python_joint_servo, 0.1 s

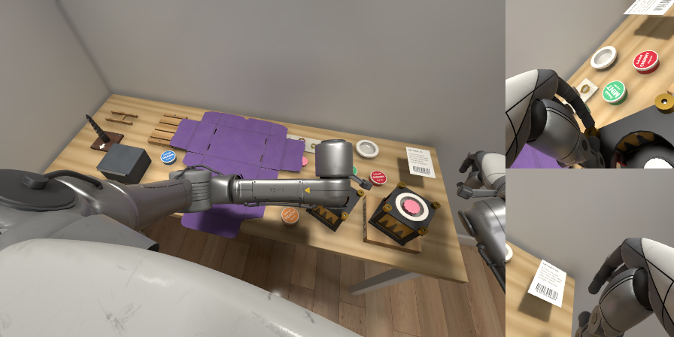R joints 12 43 -22 121 9 -67 42, 625 -336 992, 31 -5 -95, 95 0 31, 14, tips 16 29 122, 18 72 124, 7 47 80, -11 43 71. L joints 34 13 -59 105 3 -91 64, 564 -39 905, 0 0 -100, -99 12 0, 3, tips 17 -37 122, 21 -65 123, 7 -47 74, -11 -44 66. Torso joints 824. Base. Head 24 56. Camera 120 27 1510, 51 23 -83, 40 -92 0
right.servo_j([0.207, 0.752, -0.381, 2.107, 0.155, -1.177, 0.737])
right.gripper.move(0.014)
right.move_thumb(0.016, 0.029, 0.122)
right.move_index(0.018, 0.072, 0.124)
right.move_middle(0.007, 0.047, 0.080)
right.move_ring(-0.011, 0.043, 0.071)
left.servo_j([0.591, 0.230, -1.031, 1.837, 0.044, -1.587, 1.113])
left.gripper.move(0.003)
left.move_thumb(0.017, -0.037, 0.122)
left.move_index(0.021, -0.065, 0.123)
left.move_middle(0.007, -0.047, 0.074)
left.move_ring(-0.011, -0.044, 0.066)
torso.move(0.824)
base.move(0.000, 0.000, 0.000)
head.move(0.415, 0.977)

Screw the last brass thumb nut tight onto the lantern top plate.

right.servo_j([0.206, 0.751, -0.381, 2.107, 0.155, -1.176, 0.737])
right.move_thumb(0.016, 0.030, 0.123)
left.servo_j([0.612, 0.292, -1.045, 1.868, 0.136, -1.486, 1.006])
left.gripper.move(0.000)
left.move_thumb(0.018, -0.046, 0.119)
left.move_index(0.020, -0.055, 0.119)
left.move_middle(0.007, -0.047, 0.071)
left.move_ring(-0.011, -0.045, 0.063)
head.move(0.413, 0.977)
